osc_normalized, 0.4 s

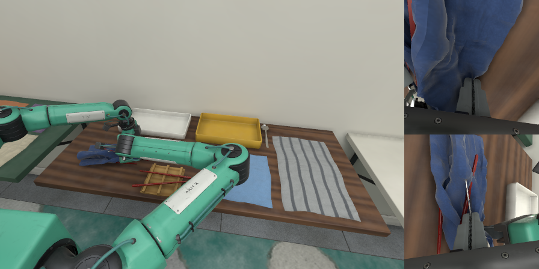R 608 -51 61, 58 44 -68, 67 22 71, 2. L 686 -77 14, 0 -14 -99, 99 15 -2, 2. Base. Camera -41 -431 698, 78 4 -62, 8 -100 4

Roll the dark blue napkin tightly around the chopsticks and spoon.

[-0.027, -0.005, 0.033, 0.000, 0.000, 0.000, 1.00, 0.000, 0.000, 0.000, 0.000, 0.000, 0.000, 1.00, 0.000, 0.000, 0.000]
